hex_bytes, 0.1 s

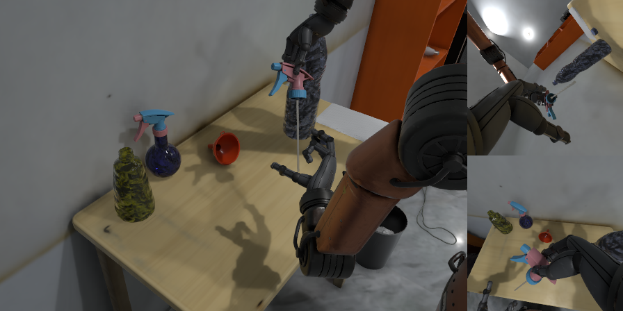R 126 390 745, -24 69 -68, -47 53 71, 12, tips 13 27 106, 17 52 107, 2 51 107, -10 69 102. L 129 486 609, -58 -4 81, -78 32 -54, 81, tips 12 10 103, 20 -88 105, 6 -89 105, -8 -34 55. Camera 1421, 2 63 77, 100 -3 0

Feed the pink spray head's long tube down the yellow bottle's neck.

89876B83E80975C6D2FF78008008008008008008008008008008008007F38837F37508756A0000800800800800800800800800800800800800
